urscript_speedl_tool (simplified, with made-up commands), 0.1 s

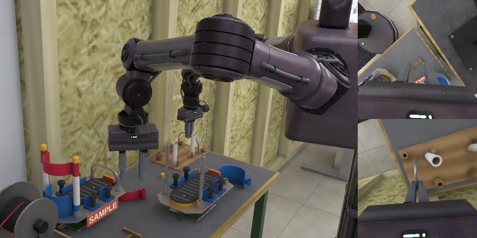R 79 693 1721, -1 100 0, -69 0 -72, 5. L -83 482 927, 0 100 1, -97 0 -23, 32. Base. Camera 760, 2 34 94, 100 -5 0

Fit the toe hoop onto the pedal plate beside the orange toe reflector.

right: speedl(in_tool([-0.001, -0.001, -0.035, 0.00, 0.00, 0.00]), a=5)
right: rq_move(254)
left: speedl(in_tool([0.000, 0.000, 0.000, 0.00, 0.00, 0.00]), a=5)
left: rq_move(181)
set_base([0.000, 0.000, 0.00])
